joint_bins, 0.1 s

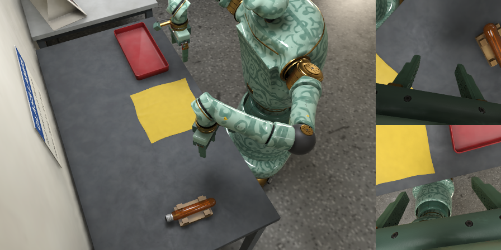R joints 133 41 -94 117 -104 113 -141, 451 -150 169, 0 0 -100, 0 -100 0, 110. L joints 125 54 -92 96 151 -134 42, 538 317 163, -5 5 -100, 77 64 -1, 62. Torso joints 169. Base. Camera 833 832 1149, -22 -52 -82, -92 39 0

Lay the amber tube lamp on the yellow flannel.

128 128 128 128 128 128 128 255 121 127 135 121 125 121 100 143 128 128 128 128
